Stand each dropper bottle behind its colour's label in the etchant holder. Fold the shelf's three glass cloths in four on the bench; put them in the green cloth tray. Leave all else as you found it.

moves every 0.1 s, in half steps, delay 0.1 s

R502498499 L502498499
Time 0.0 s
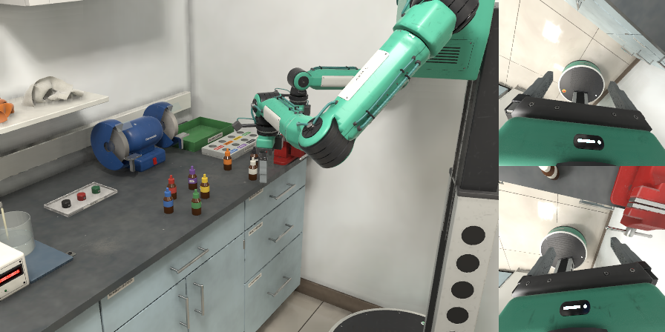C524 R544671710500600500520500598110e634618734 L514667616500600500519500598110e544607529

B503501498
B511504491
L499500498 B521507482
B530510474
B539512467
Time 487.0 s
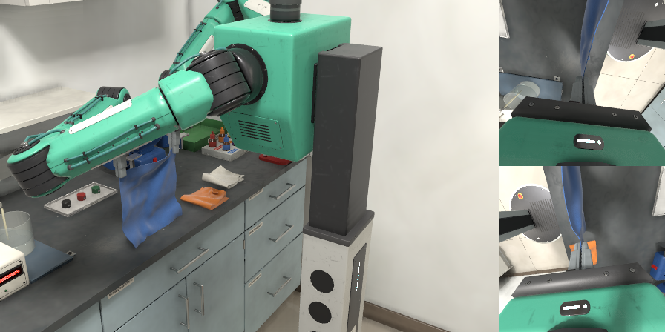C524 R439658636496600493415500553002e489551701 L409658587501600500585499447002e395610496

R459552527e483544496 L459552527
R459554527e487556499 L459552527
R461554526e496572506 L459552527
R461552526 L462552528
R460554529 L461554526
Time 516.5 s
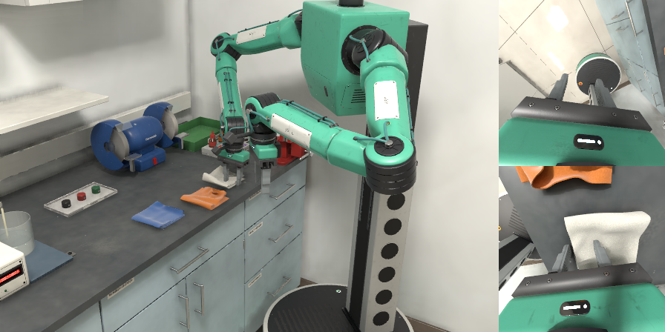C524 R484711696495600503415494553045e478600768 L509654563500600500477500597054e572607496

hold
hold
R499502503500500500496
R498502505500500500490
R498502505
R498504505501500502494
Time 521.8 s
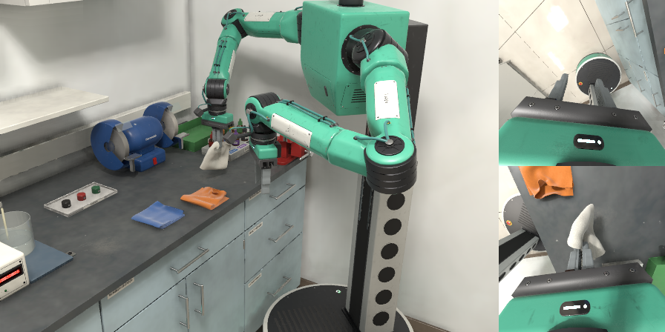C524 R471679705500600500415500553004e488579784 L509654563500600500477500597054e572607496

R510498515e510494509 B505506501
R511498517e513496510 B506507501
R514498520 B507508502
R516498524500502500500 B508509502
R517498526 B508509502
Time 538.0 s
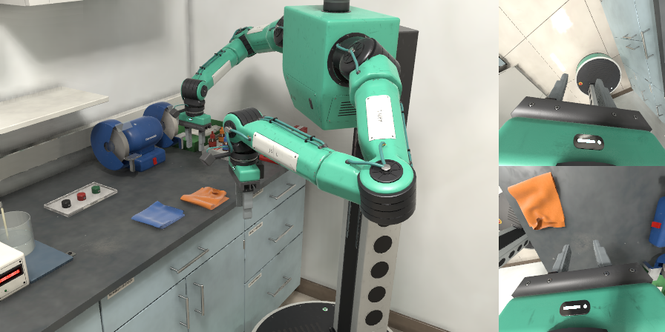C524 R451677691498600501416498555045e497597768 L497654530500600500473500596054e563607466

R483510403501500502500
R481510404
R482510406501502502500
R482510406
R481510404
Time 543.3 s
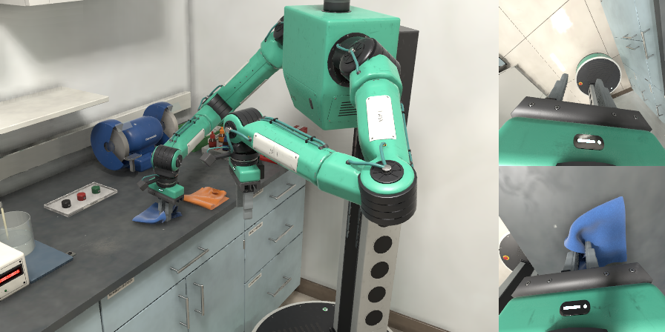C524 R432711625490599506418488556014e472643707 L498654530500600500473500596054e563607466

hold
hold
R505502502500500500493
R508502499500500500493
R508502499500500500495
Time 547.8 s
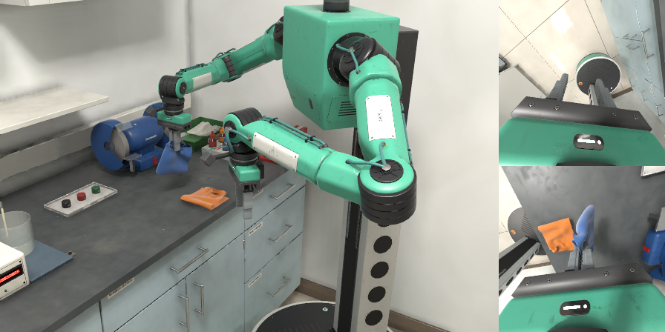C524 R438668671500600500418500557004e483613753 L498654530500600500473500596054e563607466

R534478575
R534478575
R535478577
R535478577
R533480577
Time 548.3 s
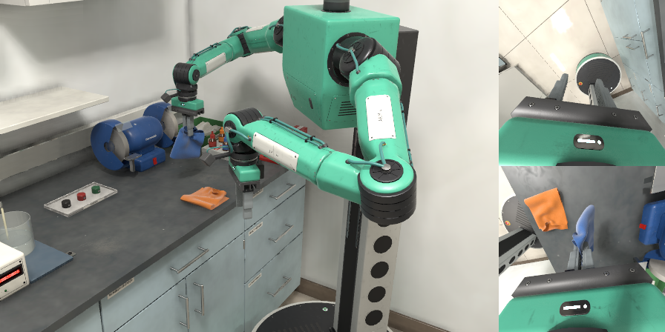C524 R447662692500600500418500557004e498591769 L497654530500600500473500596054e563607466

R528482577
R525484578500498500500
R521486580
R517490581
R514492583e538428498
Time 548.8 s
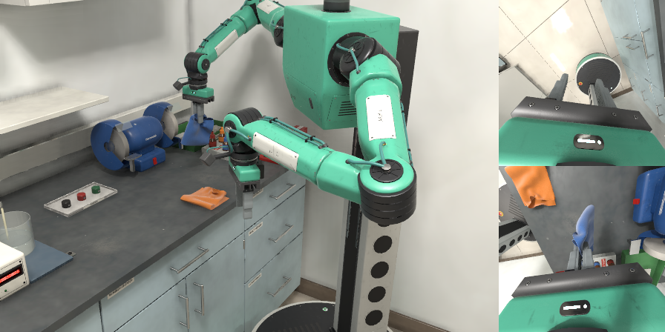C524 R454657715500600500417500556004e511560775 L498654530500600500473500596054e563607466

R510494584503502501500
R510496584503500503500
R508496585
R506496586501500502500
R505496584
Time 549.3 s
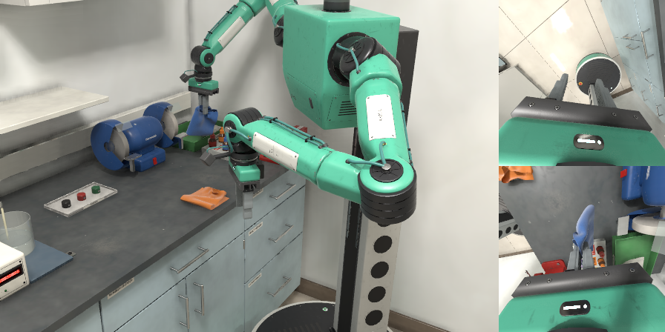C524 R456656738498600501417498556004e520543773 L497654530500600500473500596054e563607466

R505496584503500503500
R506496586
R508498585
R505498584501502502500
R503498583501502504500
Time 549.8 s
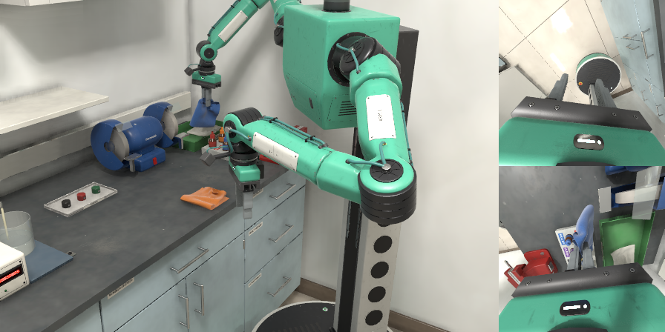C524 R457656762497600502417496556004e525536772 L497654530500600500473500596054e563607466

R495496579503500503500
R486496574
R476498565503500503500
R467500558504500505500
R459500555504500505500
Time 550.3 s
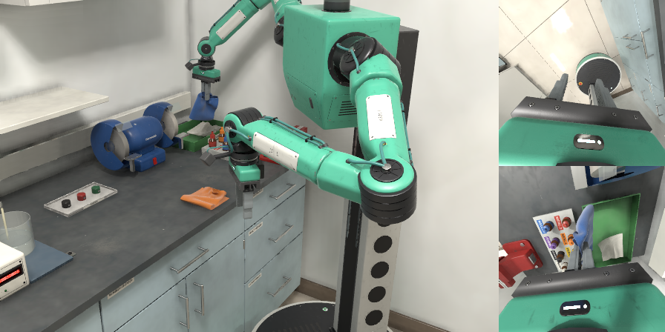C524 R454656784494600504417493556004e526539773 L498654530500600500473500596054e563607466

R451500550
R445500546504500505500
R444504544505500507500
R449510540
R455516533504500505500
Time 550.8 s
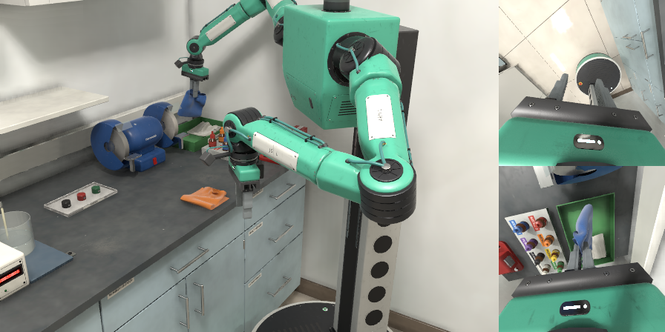C524 R439657798490599507418488556004e520550776 L497654530500600500473500596054e563607466

R463520526
R471524518503502503500
R474528515503502503500
R475530514504500505500
R483524511
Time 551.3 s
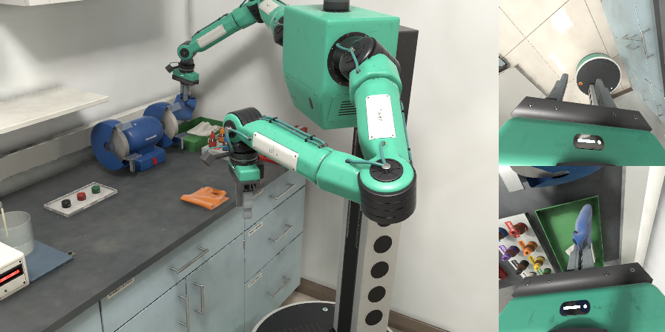C524 R429664805488599509418485556004e513563776 L497654530500600500473500596054e563607466

R490516506
R497506503
hold
hold
hold
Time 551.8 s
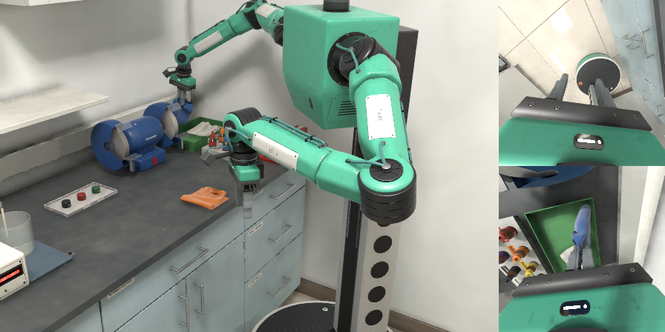C524 R425668807486599510418483555004e510568775 L497654530500600500473500596054e563607466

hold
hold
R503496497
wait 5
R500504500501500502500
R495512504
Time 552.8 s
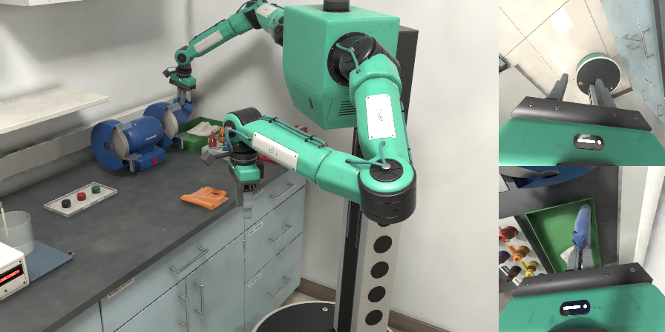C524 R425668807486599510418483555004e510567775 L497654530500600500473500596054e563607466

R493520509501500502500
R491526510
R492530507501500502500
R496528506
R501526502
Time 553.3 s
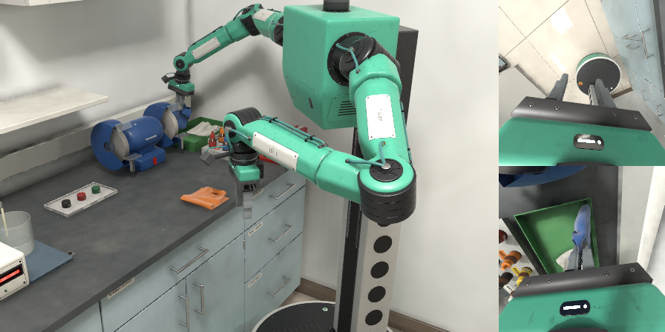C524 R423676809485598510419482555004e507574775 L497654530500600500473500596054e563607466

R504526499
R506528498501500502500
R506526498
R509526494
R512524491499500498500
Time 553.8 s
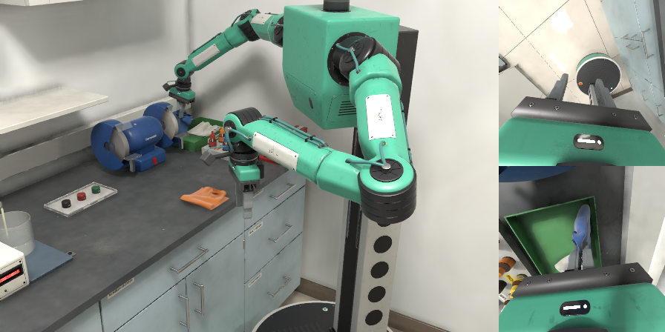C524 R423684809484598510419481555004e504579774 L497654530500600500473500596054e563607466

R515522490
R519522488499500498500
R521522487499500496500
R519522488
R519522488497500499500
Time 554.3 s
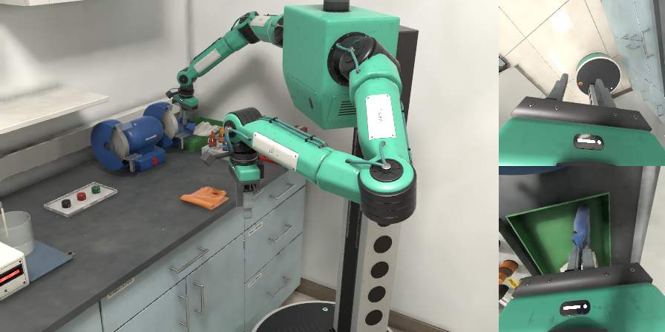C524 R428691807487599509418484555004e504581773 L497654530500600500473500596054e563607466

R519522488497500497500
R517522489499500496500
R516522491499500496500
R516520491
R515520490497500497500
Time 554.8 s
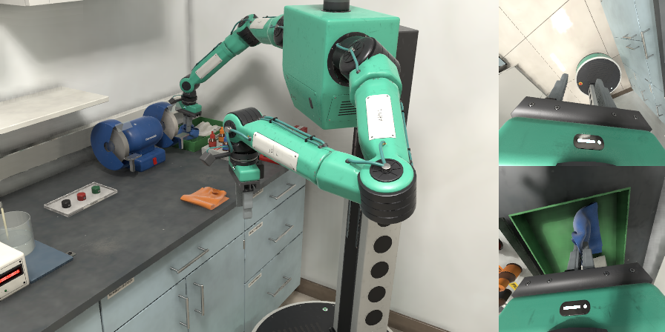C524 R432698804490599507418487555004e504584773 L497654530500600500473500596054e563607466

R515520490
R514520492499500496500
R514520492499500496500
R513520490499500496500
R512514493499500496500
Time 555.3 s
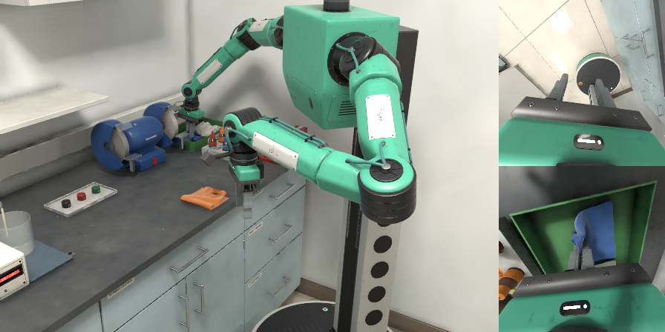C524 R435705802493600505417491556004e503587772 L497654530500600500473500596054e563607466

R509508494
R506504498
R504500499
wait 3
R505498496498500501510
R510498494498502501522
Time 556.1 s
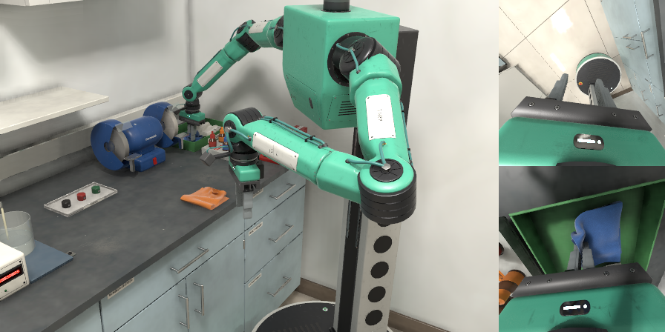C524 R436707801494600504417493556004e502589772 L497654530500600500473500596054e563607466

R512498493
R513498490500500500513
R513498490
R513498490500500500510
R513498490
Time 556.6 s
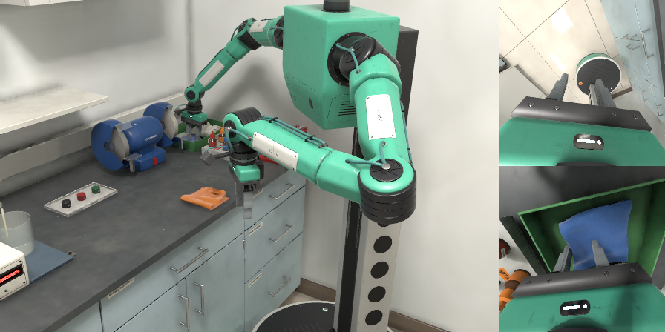C524 R439707799494600504418493556039e504587772 L497654530500600500473500596054e563607466

R512498493
hold
R503496497
hold
hold
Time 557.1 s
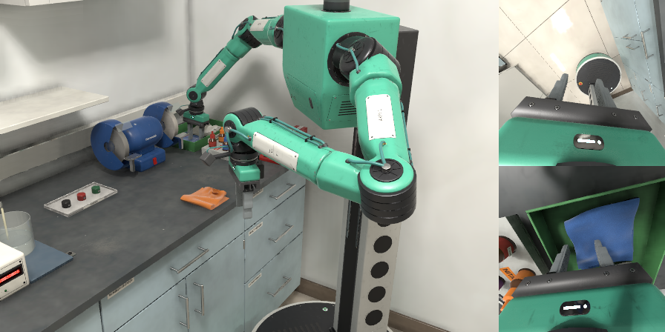C524 R441707798494600504418493556050e504585773 L497654530500600500473500596054e563607466

R504482499
R504466499
R502448499
R502438499
R504434499
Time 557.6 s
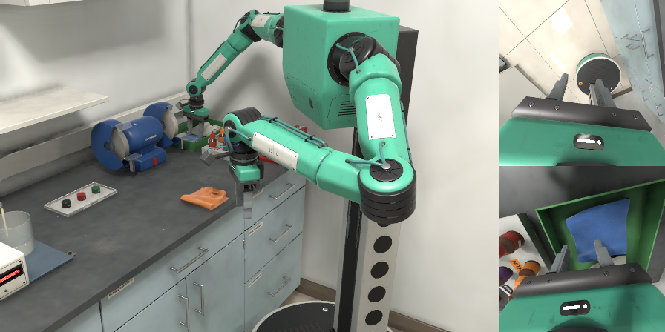C524 R441699798494600504418493556050e506579774 L497654530500600500473500596054e563607466

R504434499
R504434499
R505436496
R504442490
R507448480e520468503
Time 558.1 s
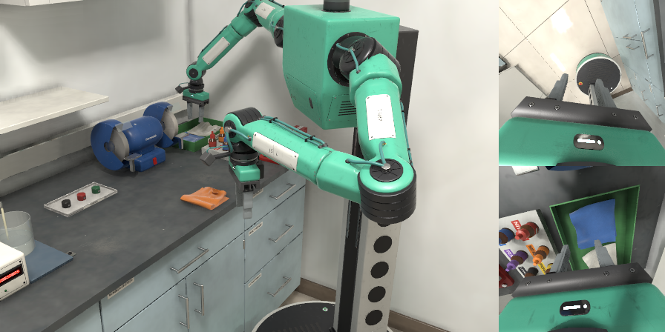C524 R442682797494600504418493556050e510565775 L497654530500600500473500596054e563607466

R514458460499498498500e518470502
R519468439
R523480422499500496500
R527488410
R530492406497498497500
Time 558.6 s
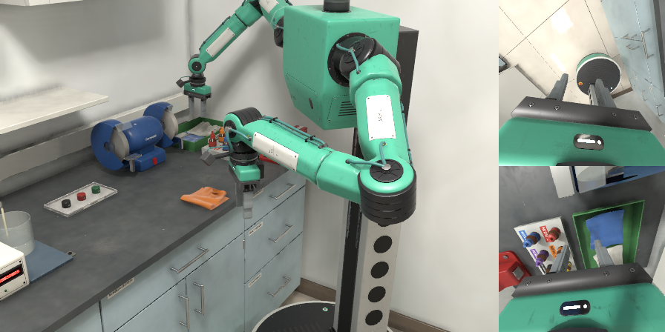C524 R446673782496600503417495556050e515555775 L497654530500600500473500596054e563607466

R528492407497498497500
R527494405497500497500
R527496405497500497500
R523498407499498496500
R519500406499498496500
